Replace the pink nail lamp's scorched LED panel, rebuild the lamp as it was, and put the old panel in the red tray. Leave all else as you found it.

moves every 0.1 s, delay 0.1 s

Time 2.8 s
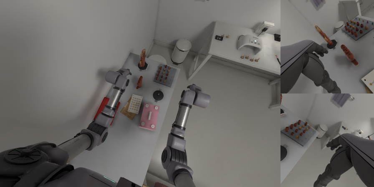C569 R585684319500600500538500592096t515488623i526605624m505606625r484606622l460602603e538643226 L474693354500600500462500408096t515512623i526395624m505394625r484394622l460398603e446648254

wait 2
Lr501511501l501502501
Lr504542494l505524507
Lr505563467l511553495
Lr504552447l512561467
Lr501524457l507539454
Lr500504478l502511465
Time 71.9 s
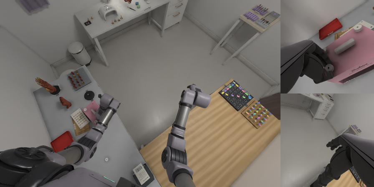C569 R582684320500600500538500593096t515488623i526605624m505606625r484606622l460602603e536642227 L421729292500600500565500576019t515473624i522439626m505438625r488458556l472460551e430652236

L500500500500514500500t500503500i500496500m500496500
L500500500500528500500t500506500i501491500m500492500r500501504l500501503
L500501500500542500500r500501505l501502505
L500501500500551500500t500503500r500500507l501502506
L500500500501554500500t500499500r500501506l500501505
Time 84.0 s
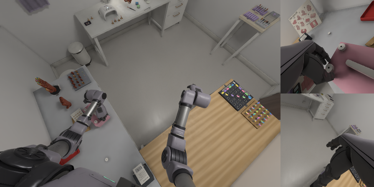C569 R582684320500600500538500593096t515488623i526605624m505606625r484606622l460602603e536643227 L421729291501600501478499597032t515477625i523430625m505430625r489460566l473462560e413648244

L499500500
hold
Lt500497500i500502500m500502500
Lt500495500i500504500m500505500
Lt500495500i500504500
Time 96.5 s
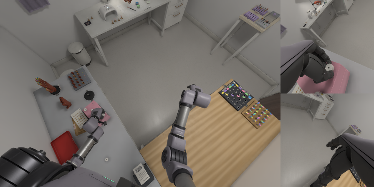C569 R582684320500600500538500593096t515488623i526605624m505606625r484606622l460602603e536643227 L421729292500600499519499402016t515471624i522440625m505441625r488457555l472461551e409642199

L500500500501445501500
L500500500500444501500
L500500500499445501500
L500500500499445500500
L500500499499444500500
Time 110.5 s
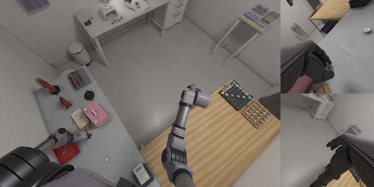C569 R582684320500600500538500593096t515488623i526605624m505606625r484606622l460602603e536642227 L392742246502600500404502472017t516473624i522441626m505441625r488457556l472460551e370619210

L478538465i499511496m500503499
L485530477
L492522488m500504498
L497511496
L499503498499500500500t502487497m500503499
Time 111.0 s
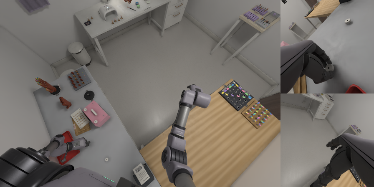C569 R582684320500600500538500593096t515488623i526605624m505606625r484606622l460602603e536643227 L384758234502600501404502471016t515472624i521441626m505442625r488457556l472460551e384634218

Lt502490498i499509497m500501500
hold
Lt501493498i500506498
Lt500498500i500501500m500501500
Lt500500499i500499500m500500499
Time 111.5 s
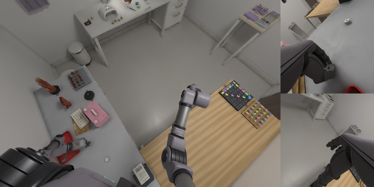C569 R582684320500600500538500593096t515488623i526605624m505606625r484606622l460602603e536642227 L384758233502600500404502471017t515473624i521441626m505441626r488457556l472460551e385635219

Lt500501500m500499500
Li500499500
Lt500501500i500499500m500498500
Lt500503500i500496500m500496500
Lt500506500i501491500m500490500r500502504l500501503
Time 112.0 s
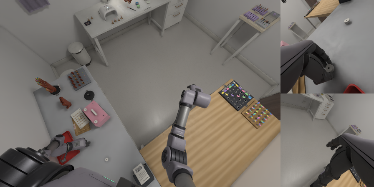C569 R582684320500600500538500593096t515488623i526605624m505606625r484606622l460602603e536642227 L384758233502600500404502471021t514475624i522439626m505440625r488457556l472460551e385635219

Li501491499m500490500r500503506l501502505
Lt501502500r500503507l501502506
Lt501498500i500499500m500499500r500501505l500501505
L500492501500502500500i500499500m500500499r500500504l500501504
L501483504500504500500t500497500m500501500
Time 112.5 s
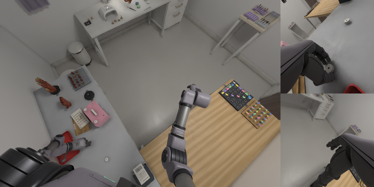C569 R582684320500600500538500593096t515488623i526605624m505606625r484606622l460602603e536642227 L384758233502600500404502472034t515479624i523430625m505430625r489460564l473462557e385635219

L506473512500515500500r500500502
L513468523501527500500
L519466533501537500500i500501500
L522465538501544500500
L523463542501548501500m500499500
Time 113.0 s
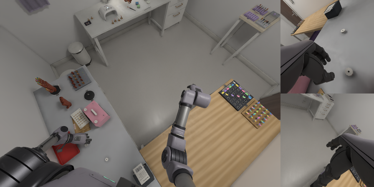C569 R582684320500600500538500593096t515488623i526605624m505606625r484606622l460602603e536642227 L390742244502600500402502517031t515476624i523430625m505430625r489460566l473463559e374624213

L522464541500547501500
L522465541500547501500
L522468541500547500500
L521478539500545500500
L521489538500544501500
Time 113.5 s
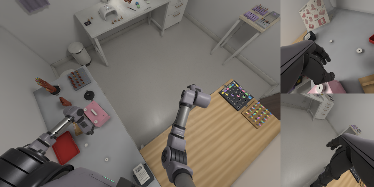C569 R582684320500600500538500593096t515488623i526605624m505606625r484606622l460602603e536642227 L401723266500600501451500587032t515476624i523430625m505429625r489460566l473463559e377629223

L517496529499534501500
L513498519499523500500
L507500509499512500500
L503501503
L501501500500501500500
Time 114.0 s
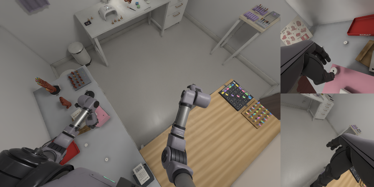C569 R582684320500600500538500593096t515488623i526605624m505606625r484606622l460602603e536643227 L408721278500600500494500600032t515476624i523430625m505429625r489460566l473463559e398643230

hold
L501501500
L501507500
L500515500
L500518500
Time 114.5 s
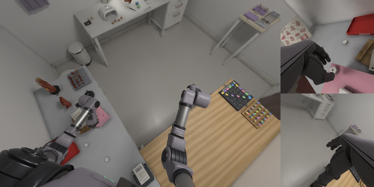C569 R582684320500600500538500593096t515488623i526605624m505606625r484606622l460602603e536642227 L408723278500600500494500600032t515476624i523430625m505429625r489460566l473463559e399644230

L500518500
L500511500
hold
hold
hold
hold
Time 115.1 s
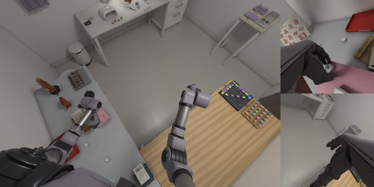C569 R582684320500600500538500593096t515488623i526605624m505606625r484606622l460602603e536642227 L408729278500600500494500600032t515476624i523430625m505429625r489460566l473463559e404646232

L500500500t500498500i500503500m500504500
Lt500496500i500504500m500505500
Lt500496500i500504500m500505500
Lt500496500i500505500m500505500
Lt500496500i500505500m500505500
Lt500501500i500505500m500505500
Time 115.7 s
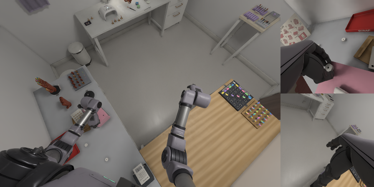C569 R582684320500600500538500593096t515488623i526605624m505606625r484606622l460602603e536642227 L408729278500600500494500600022t515473624i522436625m505436626r489460566l473463559e404646232

Lt500502500i500505500m500506500
Li500505500m500501500
Lt500498500i500501500m500502499
Lt500491499i500502499m500503498r500500499l500500499
Lt501486497i500505498m500506497r500500497l500500497
Lt501490498m500505498
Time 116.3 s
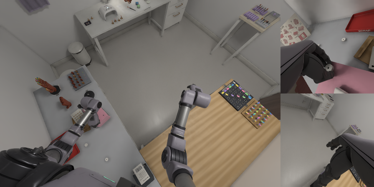C569 R582684320500600500538500593096t515488623i526605624m505606625r484606622l460602603e536642227 L408729278500600500494500600017t515472625i522440625m505440625r489460566l473463559e403646232

L500500500500494500500t501490498i499506498m500507498r500500497
L501500500500481500500r500500497l500500498
L501500500500467500500l500500498
L501500500500454500500t501489497r500500497l500500498
L501500500500446500500t501487497i499506498m500507497r500499497l500499498
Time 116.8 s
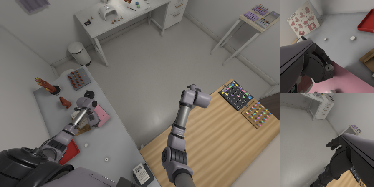C569 R582684320500600500538500593096t515488623i526605624m505606625r484606622l460602603e536642227 L408730278499600500460499592016t515472625i522441625m505440626r489460561l473463555e398643233

L501500501500444499500t501486496i499507498m500508496l500499498
L500500501500444499500t501485496r500499497l500499498
L500500501501444499500r500499498l500499498
L500500501501444499500r500499498
L500500501501444500500r500499499l500499499
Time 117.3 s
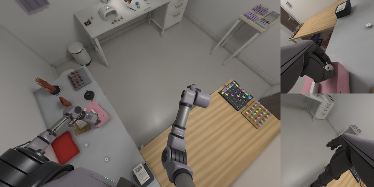C569 R582684320500600500538500593096t515488623i526605624m505606625r484606622l460602603e536642227 L408730278499600499401499513016t515471624i522441625m505440625r488458557l473461552e377630226

L499500501501446500500
L499500501501453500500
L499500500501457500500
L499500500502462501500
L498500500502468501500
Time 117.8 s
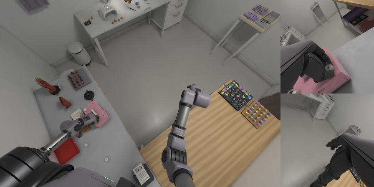C569 R582684320500600500538500593096t515488623i526605624m505606625r484606622l460602603e536643227 L408729278500600499428499430016t515471624i522440625m505440626r488458556l472460551e375624208

L498500500501470501500
L498500501501471501500
L499500501501472500500
L500500501501473500500t501488497r500499500l500499500
L500500501500474501500t501491497i500506498m500507497
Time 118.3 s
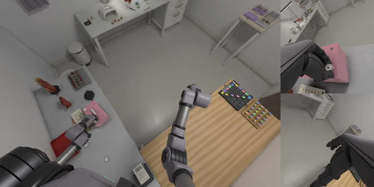C569 R582684320500600500538500593096t515488623i526605624m505606625r484606622l460602603e536642227 L408729278500600500474500403016t515471624i522440625m505440626r488458556l472460551e389630194

L500500500501474500500
L499500500501467500500t502488497m500508497
L499500500500455500500t502489497m500507497
L499500500500447500500t502488497m500508497
L499500500500444500500t502486497i499507498
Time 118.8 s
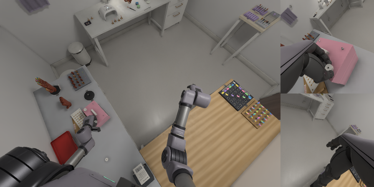C569 R582684320500600500538500593096t515488623i526605624m505606625r484606622l460602603e536642227 L408729278500600500539500408016t515471624i522441625m505440625r488457556l472460551e399634191

L500500500500444501500t502485496m500509496
L500500499500443501500
L500500499499443500500
L500500499499444500500t501486496i499508497
L500500499499444500500
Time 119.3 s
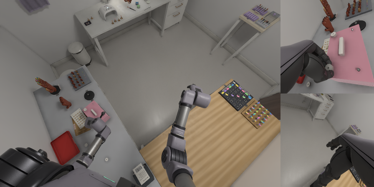C569 R582684320500600500538500593096t515488623i526605624m505606625r484606622l460602603e536643227 L407729278500600501599500486016t516471624i522441626m505440625r488457556l472460551e418645200

L501500499499444500500
L501500499499448499500
L501500500499458499500
L502500500498472499500
L502500500499486499500
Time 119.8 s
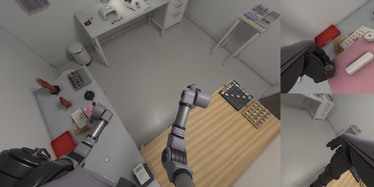C569 R582684320500600500538500593096t515488623i526605624m505606625r484606622l460602603e536643227 L407729278499600501573500569015t515471624i522441625m505440625r488457556l472460551e419650219

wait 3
Lt501493498i500504499m500504498
Lt500501500i500501500m500501500
Li500499500m500499500
hold
Lt500501500i500499500m500499500
L501500500500503500500i500499500
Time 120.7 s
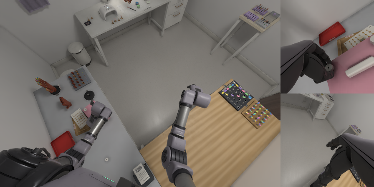C569 R582684320500600500538500593096t515488623i526605624m505606625r484606622l460602603e536642227 L407729278499600500568500574019t515473624i522439626m505438626r488457556l472460551e418650222

L501500500500514500500t500505500i500495500m500495500
L500501500500528500500t500506500i501490499m500490499r500502504l500502504
L499501500500541500500t500504500i501491499r500501505l501503505
L499500500500551500500t500501500i500495500m500496500r500501505l501502506
L500500500500555500500t500499500r500501505l500501505
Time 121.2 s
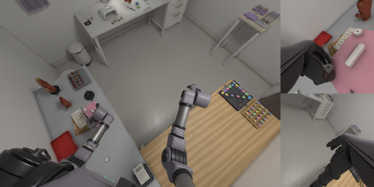C569 R582684320500600500538500593096t515488623i526605624m505606625r484606622l460602603e536642227 L407729278500600500594500535034t515478624i523429625m505429625r488458560l473462555e421650215

L500500500500557500500i500501500m500501500r500501504
L500499500501557500500t500499500i500501500r500502504
L500499500501556500500
L500500500501557500500
L500500500501557499500
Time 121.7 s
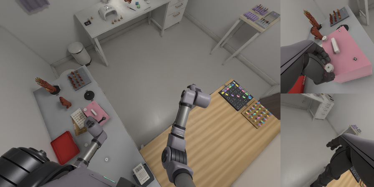C569 R582684320500600500538500593096t515488623i526605624m505606625r484606622l460602603e536642227 L407729278499600499577500437032t515477624i523430625m505430625r489460566l473462559e414642195

L500499500501556499500
L500499500500554499500
L500499499500545499500
L500499500501533499500
L500499500500527499500
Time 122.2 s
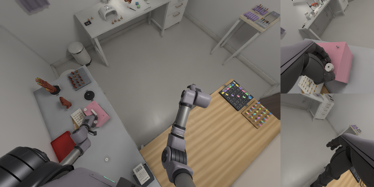C569 R582684320500600500538500593096t515488623i526605624m505606625r484606622l460602603e536642227 L408729278499600500497500400032t515477624i523430625m505430625r489460566l473462559e394632192

L500499501500526499500
L500500501500526500500
L500501500500527500500
L500500499500529500500
L500499499499529500500
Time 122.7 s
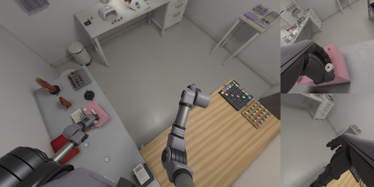C569 R582684320500600500538500593096t515488623i526605624m505606625r484606622l460602603e536643227 L408730278500600501450500414032t515477624i523430625m505430625r489460566l473462559e385628197

L501500499499532500500
L500500500499537500500
L500499500499542500500
L500499500499548500500
L500500500499553499500
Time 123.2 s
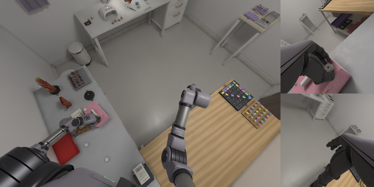C569 R582684320500600500538500593096t515488623i526605624m505606625r484606622l460602603e536642227 L408729278499600501407499464032t515477624i523430625m505430625r489460566l473462559e373623214

L499500499499556499500
L499500499499558500500
L499500499499557501500
L499500500498556501500
L498501500498556502500
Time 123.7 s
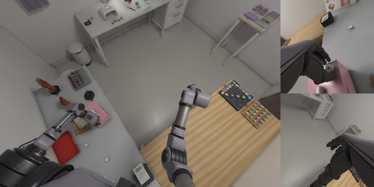C569 R582684320500600500538500593096t515488623i526605624m505606625r484606622l460602603e536643227 L408729277501600502420500561032t515477624i523430625m505430625r489460566l473462559e381633229

L499501500499555502500
L499500500499547502500
L499499500499536502500
L499500500499522502500
hold
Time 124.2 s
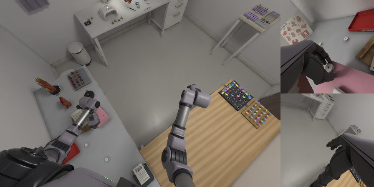C569 R582684320500600500538500593096t515488623i526605624m505606625r484606622l460602603e536642227 L408729278501600500491500600032t515477624i523430625m505430625r489460566l473462559e401645232

L499500499
hold
Lt500498500i500502500m500502500
Lt500495500i500505500m500505500
hold
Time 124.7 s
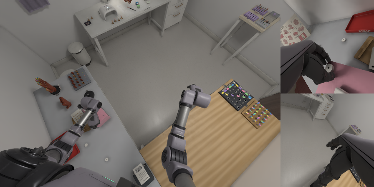C569 R582684320500600500538500593096t515488623i526605624m505606625r484606622l460602603e536642227 L407729277500600500494500600030t515476624i522431625m505431625r489460566l473462559e404646232

Lt500495500i500505500m500505500
Lt499500500i500505500m500505500
Lt500501500i500505500m500505500
Li499505500m500505500
Li499505500m500505500
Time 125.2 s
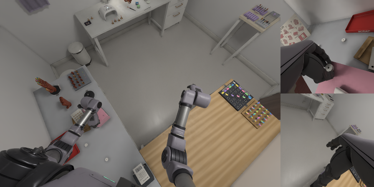C569 R582684320500600500538500593096t515488623i526605624m505606625r484606622l460602603e536642227 L407729277500600500494500600020t515474625i522439626m505439625r489460566l473462559e404646232

Li499506500m500505500
Lt500495499i500502499m500501499
Lt500489498i500503498m500503498r500499498l500500499
Lt501483496i500505497m500505497r500500497l500500497
L500500501500498500500t501484496i499507498m500507497
L500500500500486500500i499508498m500508497r500500497
L500500500500472500500r500500497l500500498
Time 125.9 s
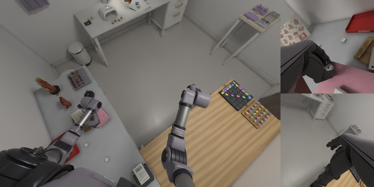C569 R582684320500600500538500593096t515488623i526605624m505606625r484606622l460602603e536642227 L407729277500600500493500600016t515471624i522441625m505440625r489460563l473462557e403646232

L500500500501459500500l500500498
L501500500501449499500r500500497l500500498
L501500500500444499500l500499498
L501500501500444499500
L500500501501443499500t502485496r500499498l500499498
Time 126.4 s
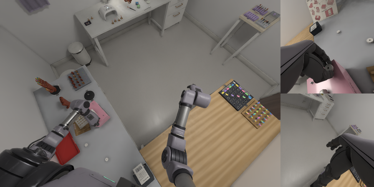C569 R582684320500600500538500593096t515488623i526605624m505606625r484606622l460602603e536642227 L408729277499600500426499567016t514472624i521441626m505440626r489460559l473462554e386636231

L500500501501443499500
L500500501501443500500
L499500501501445500500t503485496m500509496r500499499l500499499
L499500500501450500500
L498500500501455500500
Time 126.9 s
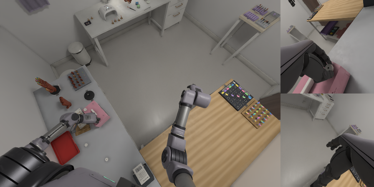C569 R582684320500600500538500593096t515488623i526605624m505606625r484606622l460602603e536642227 L408729278499600499404499470016t515471624i521441626m505440626r488459557l473461552e373624217

L498500500501459500500t501486496i499509497r500499499l500499499
L499500500501466500500
L499500500501470501500
L498500500501472501500
L499500500501472501500
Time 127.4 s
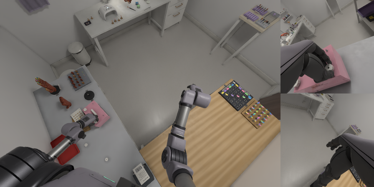C569 R582684320500600500538500593096t515488623i526605624m505606625r484606622l460602603e536642227 L408729278500600499446499416016t515471624i522441626m505441626r488457556l472460551e382627200

L499500500501473501500
L500500500501474500500
L500500500501475500500
L500500500500473500500
L500500500500463500500
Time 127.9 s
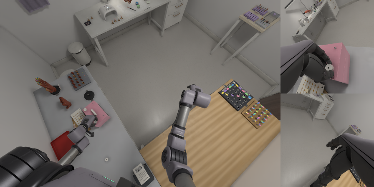C569 R582684320500600500538500593096t515488623i526605624m505606625r484606622l460602603e536642227 L408729278500600500492500400016t515471624i521441626m505441626r488457556l472460551e392631192

L499500500500451500500
L499500500500445500500
L499500499500443501500
L500500499500444501500
L500500499500443500500
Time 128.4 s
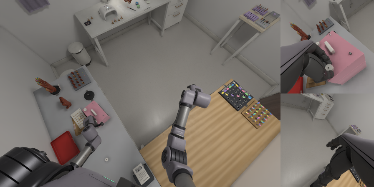C569 R582684320500600500538500593096t515488623i526605624m505606625r484606622l460602603e536643227 L407729278500600500571500429016t515472624i521441626m505441625r488457556l472460551e409639192

L500500499499443500500
L501500499499443500500
L501500499499444500500
L501500499499444499500
L502500499499452499500
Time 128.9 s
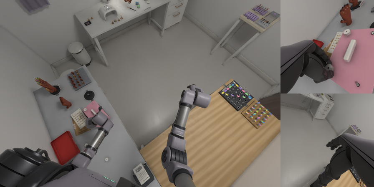C569 R582684320500600500538500593096t515488623i526605624m505606625r484606622l460602603e536643227 L407729278499600501597500525016t515472624i521441626m505441625r488457556l472460551e421649210

L502500500498461499500
L502500500498478499500
hold
hold
L502500501500500499500
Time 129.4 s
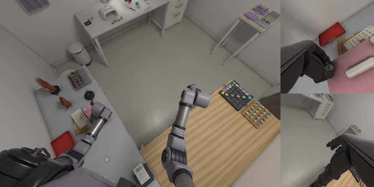C569 R582684320500600500538500593096t515488623i526605624m505606625r484606622l460602603e536643227 L407729278499600500568501573016t515472624i521441626m505441625r488457556l472460551e418650222

hold
Lt502488497i499506498m500507497
Lt501496499i500502499m500503499
Lt500501500i500499500m500499500
hold
L501500500t500501500
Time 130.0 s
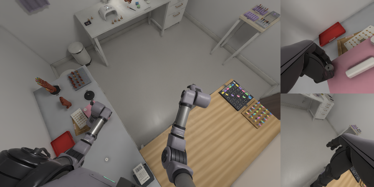C569 R582684320500600500538500593096t515488623i526605624m505606625r484606622l460602603e536642227 L407729278499600500568501573018t515472624i522440626m505440626r488457556l472460551e418650222

Lt500501500i500500499m500500499
L501501500500502500500t500503500i500498500m500498500
L501500500500513500500t500506500i501492500m500492500r500501502l500501502
L500500500500526500500i501489500m500490500r500501505l500501504
L499501500500540500500t500503500i501492499m500493499r500501506l500501505
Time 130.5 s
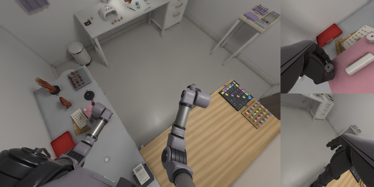C569 R582684320500600500538500593096t515488623i526605624m505606625r484606622l460602603e536643227 L407729278500600500577500564028t515477625i522434626m505434626r488458557l472460552e419650221

L499501500500550500500t500499500i500497500m500498500r500501505l500501505
L500500500500556500500i500501500r500501505l500501504
L500499500501557500500m500501500r500501504l500501503
L500499500501556500500l500501502
L500500500501556500500
